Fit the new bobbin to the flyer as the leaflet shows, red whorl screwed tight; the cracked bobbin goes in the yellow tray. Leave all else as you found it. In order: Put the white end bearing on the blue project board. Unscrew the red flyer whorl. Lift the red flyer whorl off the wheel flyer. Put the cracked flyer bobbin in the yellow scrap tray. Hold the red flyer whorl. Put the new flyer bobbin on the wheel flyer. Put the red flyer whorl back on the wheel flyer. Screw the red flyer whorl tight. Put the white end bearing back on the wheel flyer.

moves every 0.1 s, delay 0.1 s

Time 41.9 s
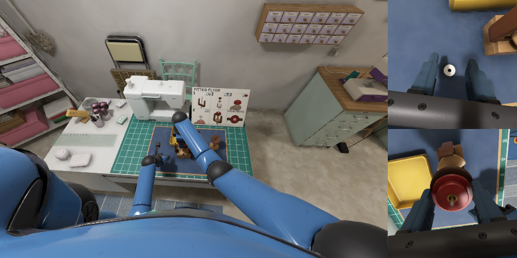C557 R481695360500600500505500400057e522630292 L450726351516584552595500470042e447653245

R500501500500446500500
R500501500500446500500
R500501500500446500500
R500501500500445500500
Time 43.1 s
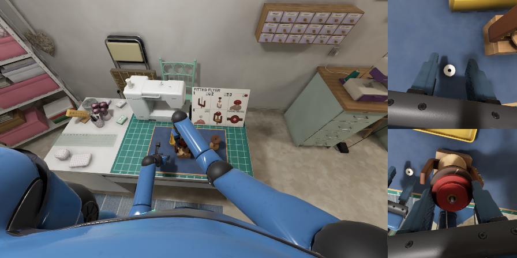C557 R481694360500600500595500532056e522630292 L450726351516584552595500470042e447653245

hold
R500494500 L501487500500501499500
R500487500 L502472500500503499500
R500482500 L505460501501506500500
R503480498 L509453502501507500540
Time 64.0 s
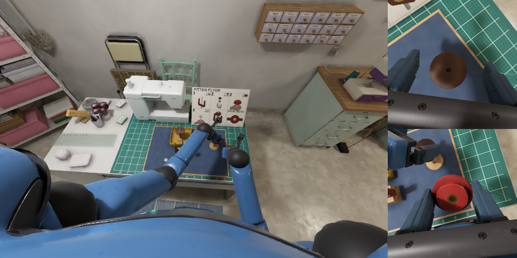C557 R546678337510584554598500481057e555653231 L537704378545582536563500422094e469642291

L499517500
L499520501
L499519501
L499517500
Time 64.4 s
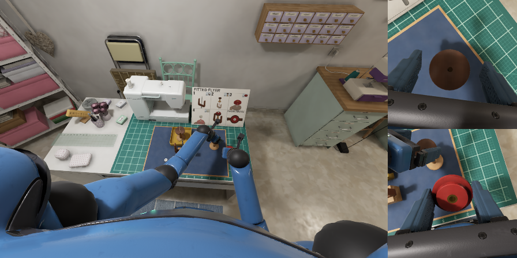C557 R546678338510584554598500481057e555653231 L537709379545582536563500422081e470641292

L500514500
L500508500
hold
L500502500
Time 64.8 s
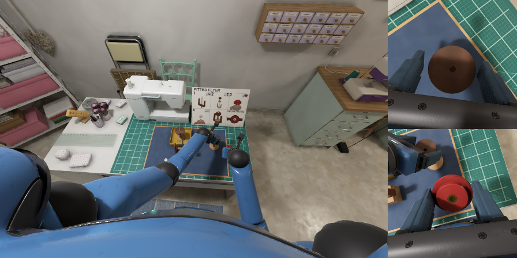C557 R546678337510584554598500481057e555653231 L537715379545582536563500422081e471640294

L500502500500500500460
L500501500500500500460
L500501500500500500460
L500501500500500500460
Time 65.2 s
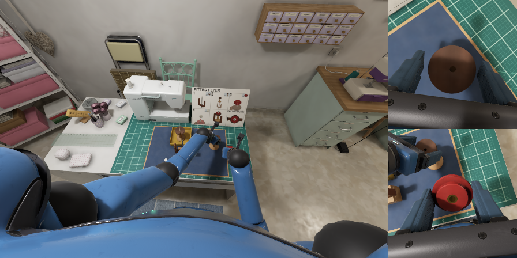C557 R546678337510584554598500481057e555653231 L537715379545582536563500422077e471640294

L500501500500500500490
L500501500500500500490
L500501500500500500490
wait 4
L500488500
L497473499500499500500
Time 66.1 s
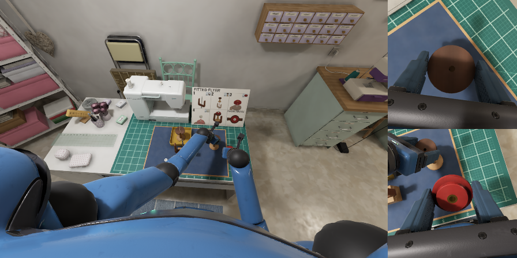C557 R546678337510584554598500481057e555653231 L537715378545582536563500422069e471640294

L489463497500498500500
L481459494500497499500
L474458492501495499500
L469461491501494500500
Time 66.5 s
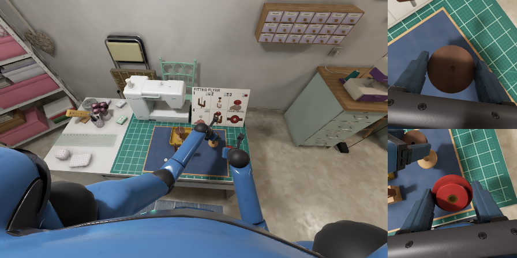C557 R546678337510584553598500481057e555653231 L532699377544582537565500424069e466645287

L467464490500495500500
L466466490500495499500
L466467489500495499500
L465467488500495500500
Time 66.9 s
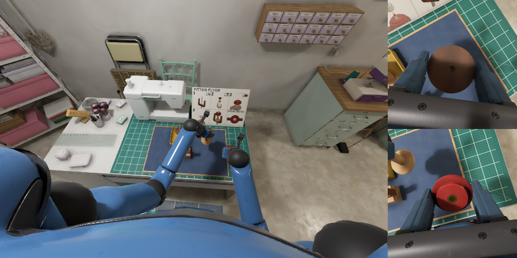C557 R546678338510584554598500481057e555653231 L518682372541581542571500430069e458649278

L464467488500495500500
L463468489500495500500
L462469489501495500500
L461471488501494500500
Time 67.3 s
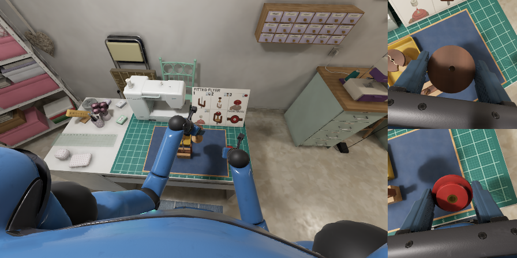C557 R546678338510584554598500481057e555653231 L502667367538581545576500435069e453651272

L460478487500493499500
L461487488500494499500
L474504492500495500500
L488516497
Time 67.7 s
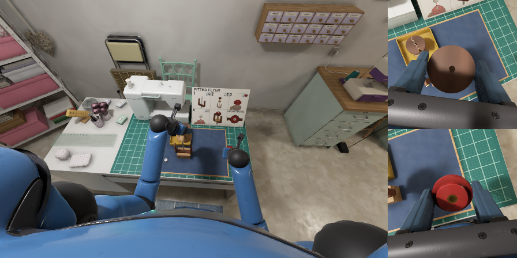C557 R546678337510584554598500481057e555653231 L484656361535580549582499443069e449652266

L496514500
hold
hold
hold
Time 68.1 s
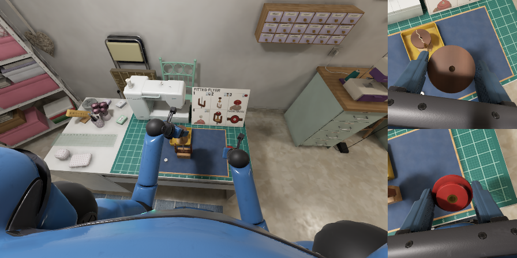C557 R546678337510584554598500481057e555653231 L481661361533580550583500445069e448653262

L500503500
L500506500
L500509500
L500511500
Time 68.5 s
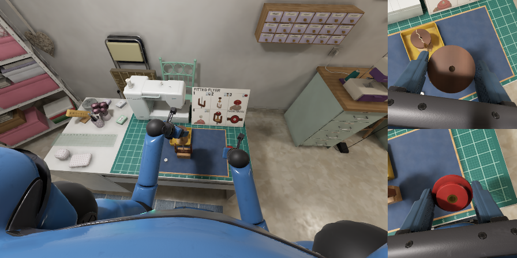C557 R547678338510584554598500481057e555653231 L481662361533580550583500445069e448653262

L500514500
L500515499
L499514499
L499513499
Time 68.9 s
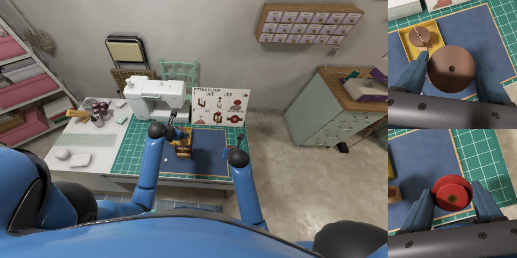C557 R546678337510584553598500481057e555653231 L481667361533580550583500445069e447653259

L500511499
L500509499
hold
hold
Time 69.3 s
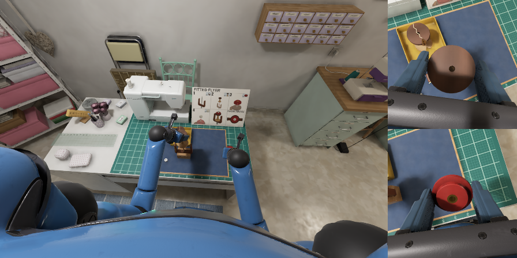C557 R547678338510584554598500481057e555653231 L481672361533580550583500445069e447653257

L500501500
hold
L500502500
L501506501499499501500
L502513503497499502500
L502526503
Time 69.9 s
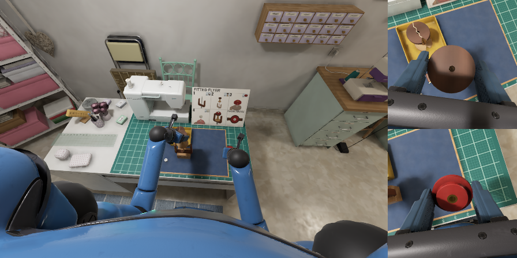C557 R547678338510584554598500481057e555653231 L481673361533581550584500445069e447653258

L501538501
L500544499
L500543499
L500533499
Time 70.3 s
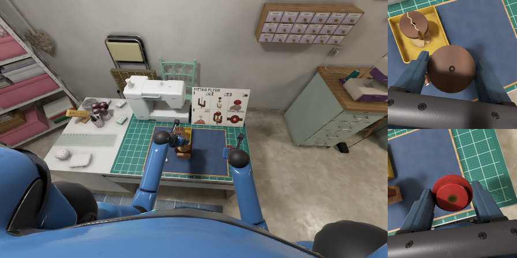C557 R546678337510584553598500481057e555653231 L482688361531582548584500445069e447653256

L500522499500500500515
R500501500 L500512499
hold
hold
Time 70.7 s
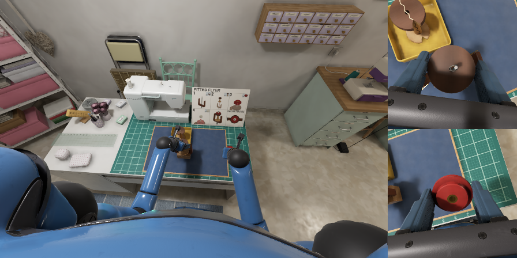C557 R546678337510584554598500481057e555653231 L482698361531582548584500445070e446653255

hold
hold
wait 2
R489502504497498500500 L501489500
R476503509494495500500 L498479499
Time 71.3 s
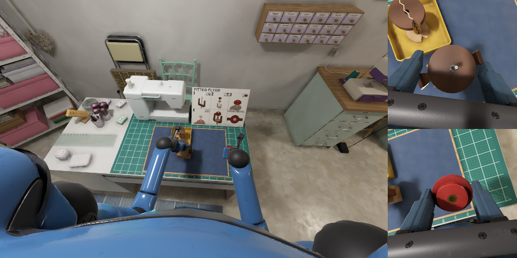C557 R546678337510584554598500481057e555653231 L482699361531582548584500445084e446653255

R464503513492493500500 L483481495499497500500
R456503515490491500500 L467490490499494500466
R453503515489490499500 L458501487499494500500
R453503515488490499500 L456511486499494501500
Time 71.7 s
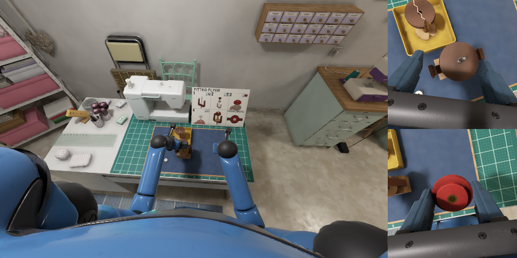C557 R532679343506590544600498491057e551653245 L474691359529582549586499449084e445653252

R453502515488490500500 L460522487500494501500
R454502516489490500500 L467531489500494501500
R455503515488490500500 L475540491499493501500
R456503515488489500500 L482544494499492501500
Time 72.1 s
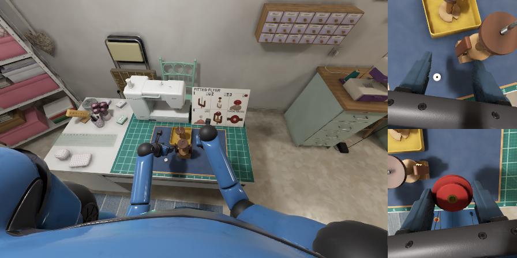C557 R511680350502596528600496508057e542649264 L457699353524583550590499457053e447653244

R459503514488489500500 L487547496499493501500
R463504512488489500500 L492546498500494501500
R465505511490491500500 L496537499500495500500
R466506511492493500500 L498526499500496500500
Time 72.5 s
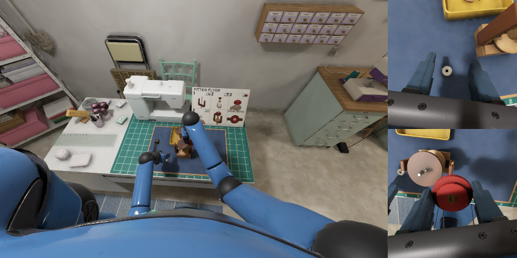C557 R493681356500600509597498525057e530640282 L451719351518584552594500467050e447653244

R475510509495495500500 L499513499
R485512505498497500500
R493509502
hold
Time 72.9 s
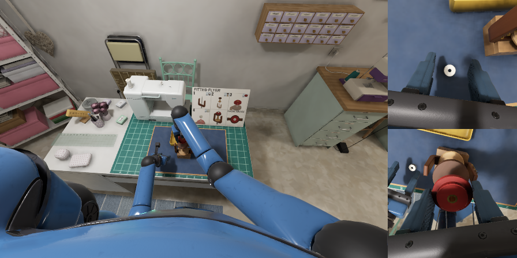C557 R481685359500600500594500533057e523631291 L451726351517584552595500470050e447653245

hold
hold
hold
hold
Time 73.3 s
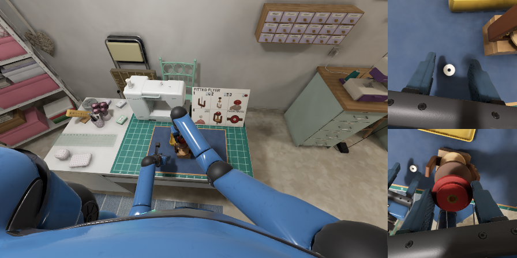C557 R481686360500600500594500533057e522631291 L450726351516584552595500470050e447653245

hold
R500501501
hold
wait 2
R500504500499500500500
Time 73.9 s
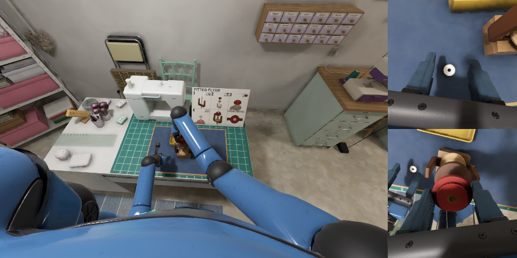C557 R481686360500600500594500533057e522631291 L450726351516584552595500470050e447653245

R500508499
R500510499
R500513500
R500515500
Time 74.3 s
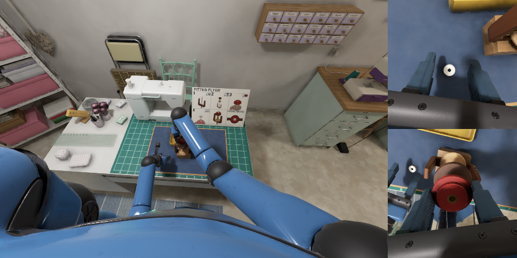C557 R481688360500600499594500533057e522630292 L450726351516584552595500470050e447653245

R500515500
R500513500
R500510500
R500506500
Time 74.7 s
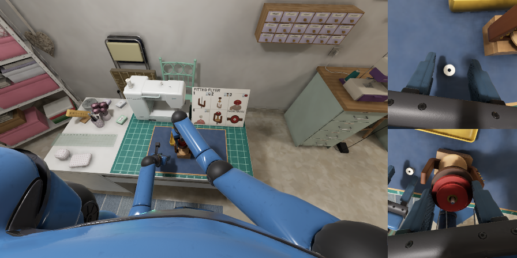C557 R481694360500600499594500533057e522630292 L450726351516584552595500470050e447653245

hold
hold
hold
R500503500500522500500
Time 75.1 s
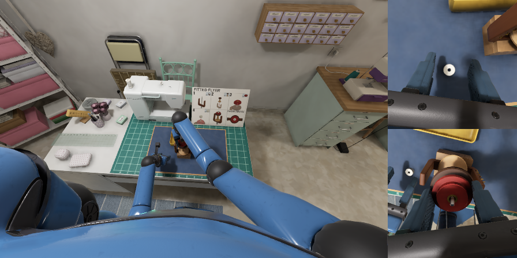C557 R481695360500600500594500533057e522630292 L450726351516584552595500470050e447653245

R500503500500544500500
R500503500500550500500
R500503500500551500500
R500503499500551500500
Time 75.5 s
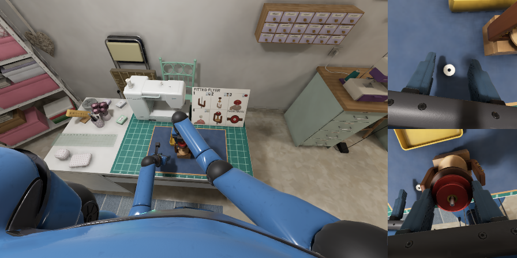C557 R481695360500600500598500482057e522630292 L450726351516584552595500470050e447653245

R500503499500551500500
R500503500500551501500
R500503500500552501500
R500503500500552500500
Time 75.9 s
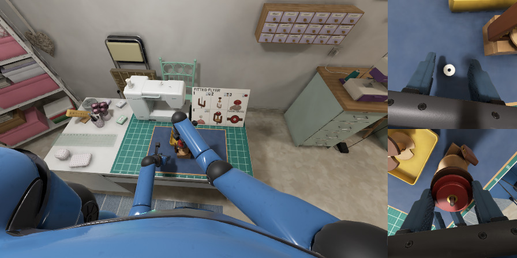C557 R481695360500600500557500418057e522630292 L450726351516584552595500470050e447653245

R500503500500551500500
R500503500500551500500
R500503500500552500500
R500503500500552500500
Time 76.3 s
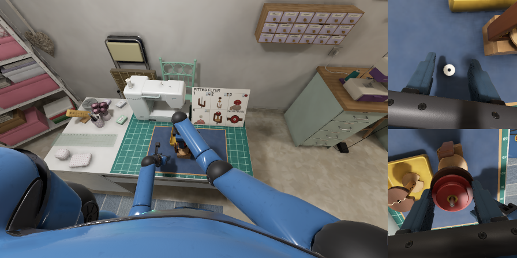C557 R481695360500600500483500402057e522630292 L450726351516584552595500470050e447653245

R500503500500551500500
R500503500500551500500
R500503500500551500500
R500503499500551500500
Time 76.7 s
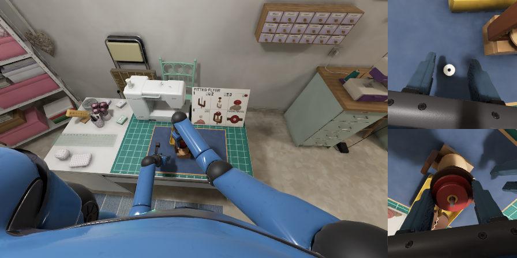C557 R481695360500600500418500443057e522630292 L450726351516584552595500470050e447653245

R500503499500551500500
R500503500500551500500
R500503500500552501500
R500503500500552501500
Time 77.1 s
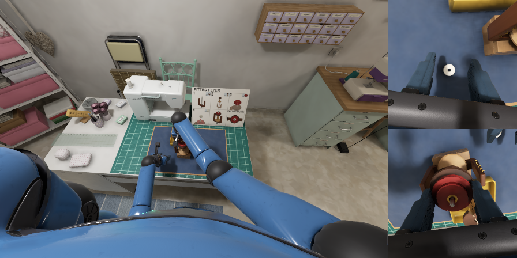C557 R481695360501600500401501517057e521630292 L450726351516584552595500470050e447653245

R500503500500551501500
R500503500500551501500
R500503500500552500500
R500502500500552500500
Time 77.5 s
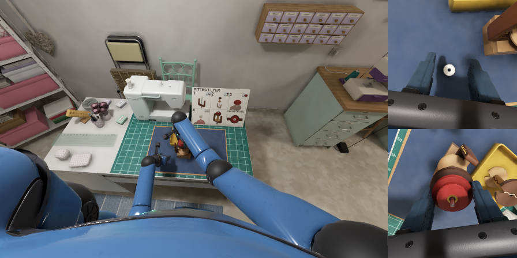C557 R481695360500600500442500581057e521630292 L450726351516584552595500470050e447653245

R500502499500551500500
R500503500500551500500
R500503500500551500500
R500503500500551500500
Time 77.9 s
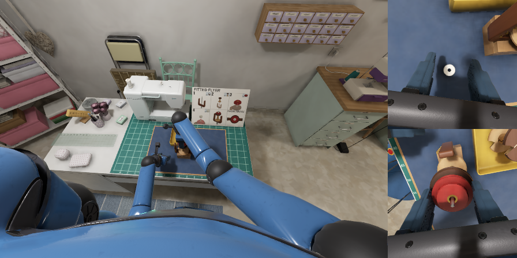C557 R481695360500600499517501599057e522630292 L450726351516584552595500470050e447653245

R500503500500547500500
R500502500500529500500
hold
hold
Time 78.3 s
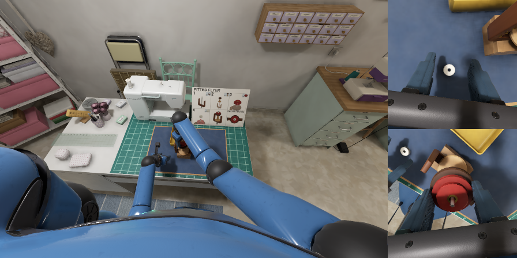C557 R481695360500600500573500569057e522630292 L450726351516584552595500470050e447653245

hold
R500503500500500500510
R500503500500500500509
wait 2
R499501500
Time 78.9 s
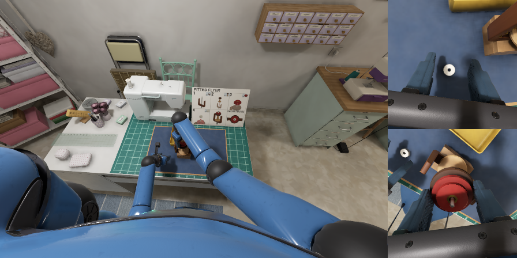C557 R481696360500600500573500568067e522630292 L450726351516584552595500470050e447653245

hold
R500500500500488500500
R501501500500465500500
R500501500500450500500
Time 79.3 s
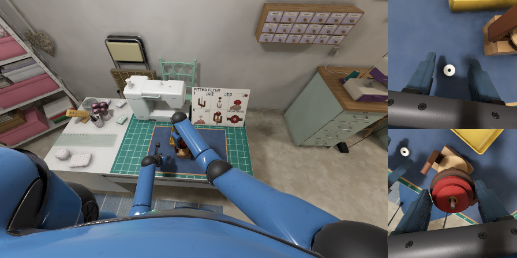C557 R481696360500600500568500573066e522630292 L450726351516584552595500470050e447653245

R500501500500447500500
R500501500500446500500
R500501500500446500500
R500501500500446500500
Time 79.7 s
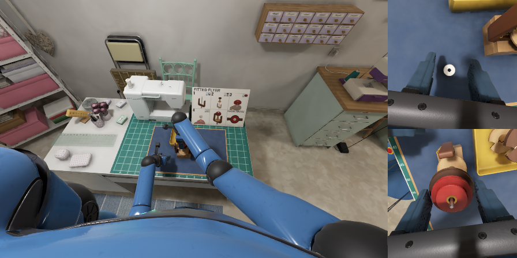C557 R481696360500600500495500600066e522630292 L450726351516584552595500470050e447653245

R500501500500446500500
R500501500500446500500
R500501500499446500500
R500501500499446500500
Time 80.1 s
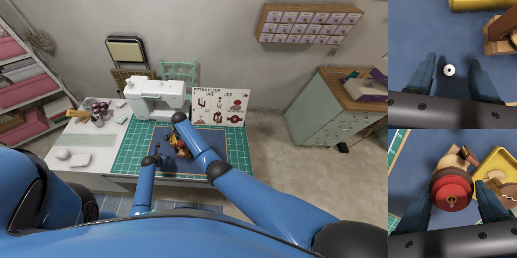C557 R481695360500600500430500571066e522630292 L450726351516584552595500470050e447653245

R500501500500446500500
R500501500500446500500
R500501500500446500500
R500501500500445500500
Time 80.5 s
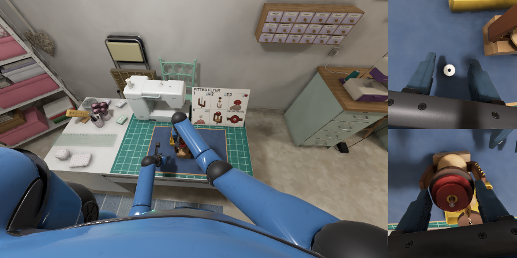C557 R481695360500600500401500486066e522630292 L450726351516584552595500470050e447653245

R500501500500446500500
R500501500500446500500
R500501500500446500500
R500501500500446500500
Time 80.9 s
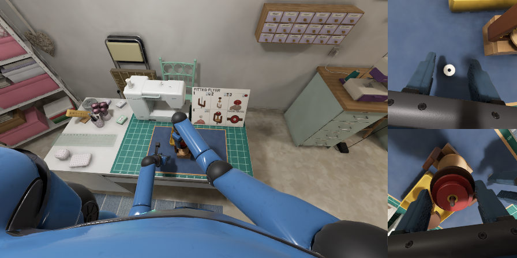C557 R481695360500600500445500417066e522630292 L450726351516584552595500470050e447653245

R500501500500446500500
R500501500500446500500
R500501500500446500500
R500501500500446500500
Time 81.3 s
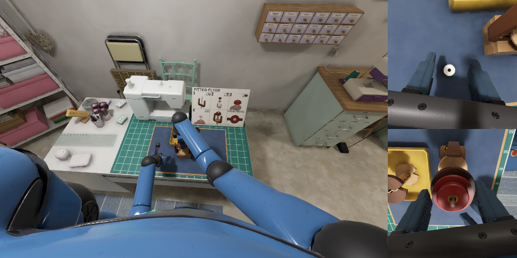C557 R481695360500600500524500403066e522630292 L450726351516584552595500470050e447653245

R499501500500446500500
R499501500500458500460
R500501500500479500460
R500501500500494500460
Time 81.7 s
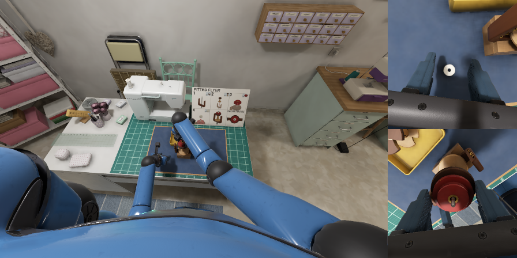C557 R481695360500600500581500442066e522630292 L450726351516584552595500470050e447653245

hold
R500501500
R500501500500500500490
R500501500500500500490
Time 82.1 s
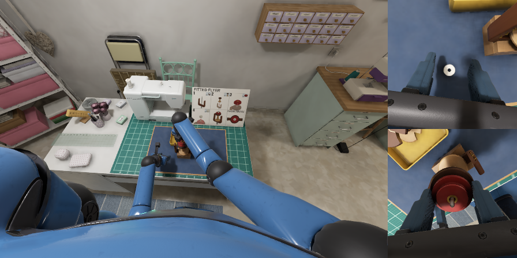C557 R481695360500600500587500451057e522630292 L450726351516584552595500470050e447653245

R500501500500500500490
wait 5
R500501500500524500500
R500501500500547500500
R500501500500554500500
R500501500500554500500
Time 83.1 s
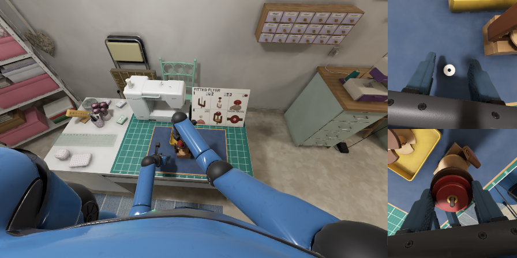C557 R481695360500600500565500424057e522630292 L450726351516584552595500470050e447653245

R500501500500554500500
R500501500500554500500
R500501500500554500500
R500501500500554500500
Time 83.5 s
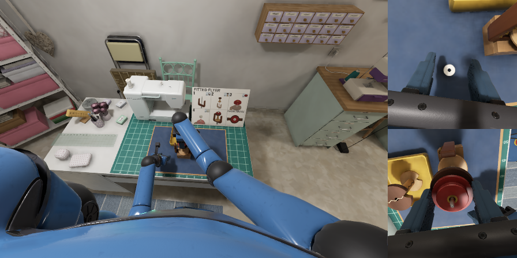C557 R481695360500600500498500400057e522630292 L450726351516584552595500470050e447653245

R500501500500554500500
R500501500500554500500
R500501500500554500500
R500501500500555500500
